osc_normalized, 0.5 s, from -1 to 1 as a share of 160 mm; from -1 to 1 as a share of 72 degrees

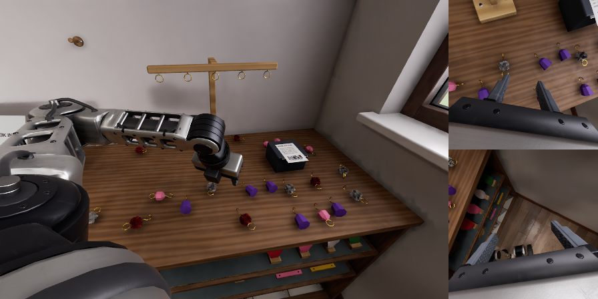R 376 -240 931, 34 0 -94, -1 -100 0, 110. L 380 299 893, 39 14 -91, 34 -94 0, 56. Base. Head 41 35. Camera 106 58 1247, 61 54 -57, 66 -75 0

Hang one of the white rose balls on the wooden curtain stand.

[0.000, 0.000, 0.000, 0.000, 0.000, 0.000, -1.00, 0.015, 0.366, -0.225, 0.034, -0.058, 0.253, -0.01, 0.000, 0.000, 0.000, 0.000, 0.000]
